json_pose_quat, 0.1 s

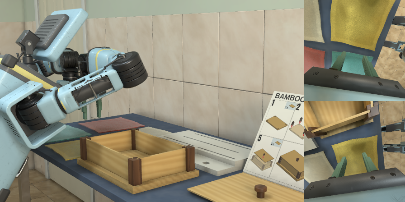R 353 -107 156, 0 -1 -100, -100 5 0, 48. L 363 104 155, 0 0 -100, -100 6 0, 50. Base. Camera -416 -1653 503, 55 81 -17, 82 -57 -2
{"right": {"position": [0.353, -0.107, 0.156], "rotation": [0.000, 0.688, -0.726, 0.003], "gripper": 0.048}, "left": {"position": [0.363, 0.104, 0.155], "rotation": [0.001, 0.686, -0.727, -0.002], "gripper": 0.050}, "base": [0.000, 0.000, 0.000]}

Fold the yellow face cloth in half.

{"right": {"position": [0.353, -0.109, 0.129], "rotation": [0.000, 0.688, -0.726, 0.002]}, "left": {"position": [0.364, 0.100, 0.128]}}
